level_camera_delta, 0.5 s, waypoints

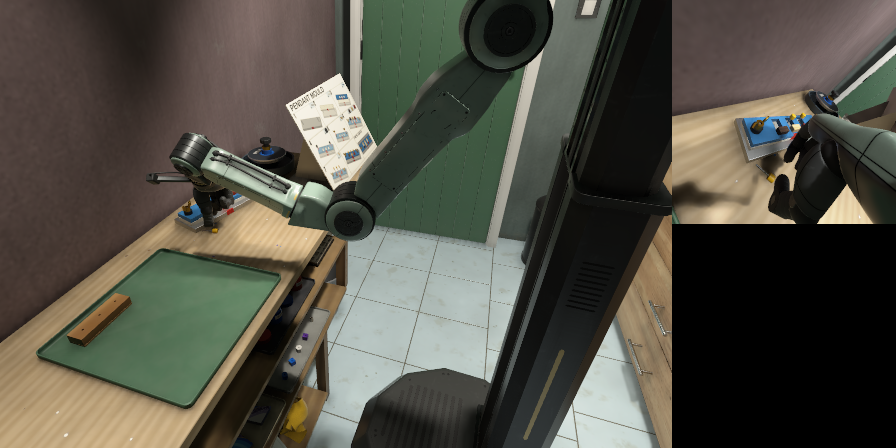R -323 543 885, -1 100 0, -4 0 100, 11, tips 22 35 128, 23 78 130, 8 52 89, -13 49 79. Base. Camera 585, -1 54 84, 100 2 0

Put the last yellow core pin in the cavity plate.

R500506500500509498502t500499500i500500500m500500500r500500500 B500500500
